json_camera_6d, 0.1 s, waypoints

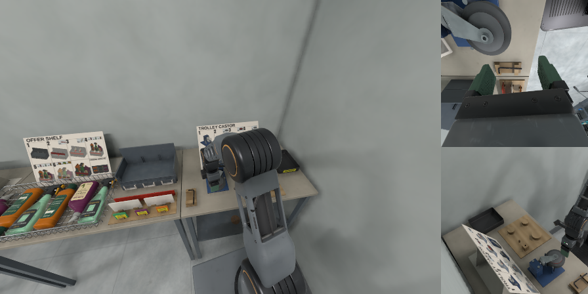R -44 177 747, 0 78 63, 36 59 -72, 80. Base. Camera 1582, 0 -78 -63
{"arm": {"position": [-0.044, 0.177, 0.747], "rotation": [0.933, -0.226, 0.279, 0.359, 0.590, -0.723], "gripper": 0.080}, "base": [0.000, 0.000, 0.000]}

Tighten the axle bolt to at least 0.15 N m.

{"arm": {"position": [-0.049, 0.184, 0.737], "rotation": [0.824, -0.357, 0.440, 0.566, 0.521, -0.638], "gripper": 0.080}, "base": [0.000, 0.000, 0.000]}
